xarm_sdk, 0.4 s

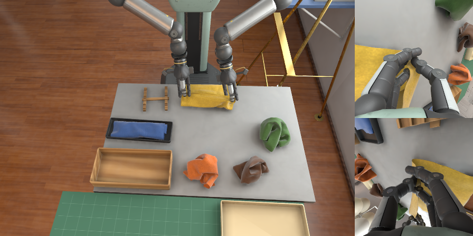R 618 -37 839, 54 13 -83, -84 0 -54, 0, tips 0 2 142, 23 -7 143, 0 14 150, -23 -8 143. L 641 195 838, 53 24 -81, 84 -1 55, 0, tips 0 2 144, 23 6 143, 0 -11 150, -23 6 144. Base. Camera 1423 2 1870, -54 -6 -84, -5 100 -4
right.set_servo_cartesian([618.2, -37.3, 839.5, -147.0, 6.4, -86.2])
right.set_gripper_position(0)
right.move_thumb(0.0, 2.3, 142.2)
right.move_index(23.0, -6.9, 142.6)
right.move_middle(0.0, 14.3, 150.4)
right.move_ring(-23.0, -7.9, 143.0)
left.set_servo_cartesian([640.9, 195.4, 838.4, 146.0, -12.1, 97.4])
left.set_gripper_position(0)
left.move_thumb(0.0, 2.5, 144.3)
left.move_index(23.0, 5.7, 142.9)
left.move_middle(0.0, -11.4, 149.9)
left.move_ring(-23.0, 5.7, 143.8)
base.move(0.0, 0.0, 0.0)

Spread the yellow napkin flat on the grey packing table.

right.set_servo_cartesian([592.9, -34.3, 824.4, -142.0, 4.6, -86.2])
right.move_thumb(0.0, 12.0, 136.1)
right.move_index(23.0, -7.2, 142.4)
right.move_middle(0.0, -4.8, 142.9)
right.move_ring(-23.0, -8.5, 142.2)
left.set_servo_cartesian([619.1, 199.4, 824.8, 141.2, -9.6, 96.9])
left.move_thumb(0.0, -11.9, 136.4)
left.move_index(23.0, 5.0, 142.6)
left.move_middle(0.0, 7.3, 142.2)
left.move_ring(-23.0, 7.7, 143.0)
base.move(0.1, 0.0, 0.0)
